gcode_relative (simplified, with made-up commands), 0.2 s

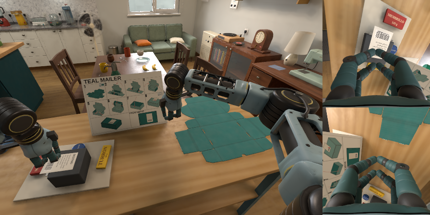R 559 -296 181, 26 -6 -96, -97 -1 -26, 0, tips 19 -5 130, 19 8 131, -19 6 131, -19 -6 131. L 559 158 179, 26 5 -96, 97 -1 26, 0, tips 19 5 130, 19 -8 130, -19 -7 130, -19 6 130. Base. Head -27 38. Camera 131 -37 608, 70 -36 -61, -46 -89 0

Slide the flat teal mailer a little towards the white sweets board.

T1 G91 G1 X0.4 Y-0.8 Z-0.4
T2 G91 G1 X0.4 Y-0.8 Z-0.1
M100 (base) 5.1 -53.1 -1.7
